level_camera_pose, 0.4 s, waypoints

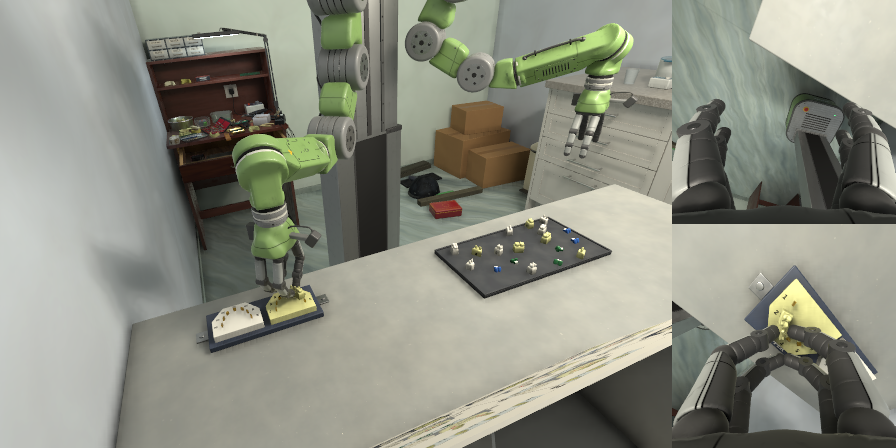R -134 460 564, 1 100 0, -36 0 -93, 7, tips 18 -11 146, 18 11 146, -18 6 144, -18 -6 144. L 661 382 1009, 0 100 0, -66 0 -75, 126, tips 18 74 147, 18 -74 147, -18 -74 147, -18 74 147. Base. Camera 504, -4 50 86, 100 7 0
R466615391501600500464500407007t500500500i500500500m500500500r500500500 L665596502500600500434500425126t500500500i500500500m500500500r500500500 B500500500

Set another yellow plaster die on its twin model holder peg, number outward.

R467615391501600500464500407016t500495500i500505500m500507501r500493501
